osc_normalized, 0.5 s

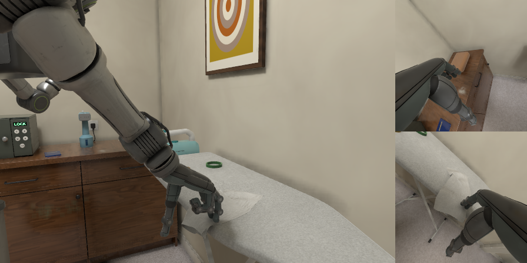R 65 -565 897, 0 -1 -100, 80 -60 1, 114, tips 17 -13 147, 28 124 149, 7 122 150, -12 48 79, -25 47 71. L 729 265 1195, 0 0 -100, -100 0 0, 114, tips 18 13 147, 25 -124 148, 5 -124 149, -15 -125 145, -33 -123 122. Camera -483 -795 1205, 92 35 -15, 35 -93 -1

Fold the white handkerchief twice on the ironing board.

[-0.025, -0.010, -0.005, -0.001, 0.003, 0.041, -1.00, 0.000, 0.000, 0.000, 0.000, 0.000, 0.000, -0.003, 0.015, -0.009, 0.000, 0.000, 0.000, 0.000, 0.000, 0.000, 0.000, 0.000, 0.000, 0.000, 0.000, 0.000, -1.00, 0.000, 0.000, 0.000, 0.000, 0.000, 0.000, 0.000, 0.000, 0.000, 0.000, 0.000, 0.000, 0.000, 0.000, 0.000]
